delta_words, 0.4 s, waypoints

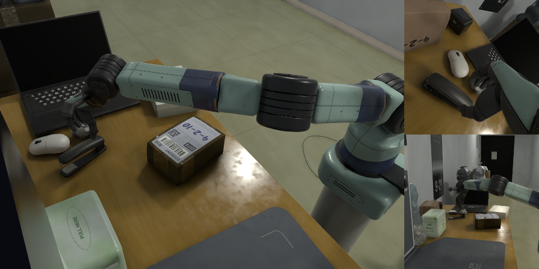R -291 611 668, -1 100 1, -85 -1 52, 50, tips 15 14 124, 21 79 125, 4 79 125, -13 80 121, -28 82 109. Camera 712, 3 67 74, 100 -4 0

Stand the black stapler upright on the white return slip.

R left 8 down 16 near 8 tipnear 1 ccw 1 close 1m500500500r500499500l500500500
